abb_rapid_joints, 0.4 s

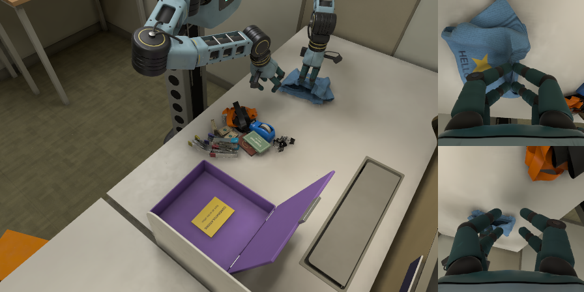R joints 78 83 -93 140 -98 58 54, 352 -183 872, 16 38 -91, -98 0 -17, 28, tips 19 -22 131, 19 22 131, -19 22 131, -19 -22 131. L joints 82 9 -97 81 -96 77 -17, 458 -39 824, 0 -5 -100, 0 -100 5, 0, tips 19 9 129, 19 -6 128, -19 -7 128, -19 8 129. Torso joints 652. Base. Camera 586 -1025 1563, -29 57 -77, 89 45 0
T_ROB_R: MoveAbsJ [77.8,82.6,-92.9,139.5,-98.3,57.7,54.3], vmax, fine, tool0;
T_ROB_R: g_MoveTo 28.0;
T_ROB_R: Set_thumb [18.6,-22.2,130.9];
T_ROB_R: Set_index [18.6,22.0,131.0];
T_ROB_R: Set_middle [-18.6,21.5,131.0];
T_ROB_R: Set_ring [-18.6,-21.9,130.8];
T_ROB_L: MoveAbsJ [81.9,9.2,-97.1,81.2,-95.9,77.5,-16.9], vmax, fine, tool0;
T_ROB_L: g_MoveTo 0.0;
T_ROB_L: Set_thumb [18.5,9.4,128.9];
T_ROB_L: Set_index [18.6,-5.6,128.3];
T_ROB_L: Set_middle [-18.6,-7.2,128.3];
T_ROB_L: Set_ring [-18.6,8.3,129.2];
Set_torso [651.7];
Set_base [0.0,0.0,0.0];

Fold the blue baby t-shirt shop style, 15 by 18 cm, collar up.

T_ROB_R: MoveAbsJ [77.8,82.5,-92.9,139.6,-98.5,57.7,54.5], vmax, fine, tool0;
T_ROB_R: g_MoveTo 28.5;
T_ROB_R: Set_thumb [18.6,-22.4,131.1];
T_ROB_R: Set_index [18.6,22.2,131.1];
T_ROB_R: Set_middle [-18.6,21.6,131.0];
T_ROB_R: Set_ring [-18.6,-22.1,130.8];
T_ROB_L: MoveAbsJ [83.9,13.8,-95.6,86.1,-94.4,78.9,-17.0], vmax, fine, tool0;
T_ROB_L: Set_thumb [18.5,-6.6,120.3];
T_ROB_L: Set_index [18.6,17.5,113.6];
T_ROB_L: Set_middle [-18.6,16.5,113.4];
T_ROB_L: Set_ring [-18.6,-17.1,113.4];
Set_base [0.0,-0.1,0.0];
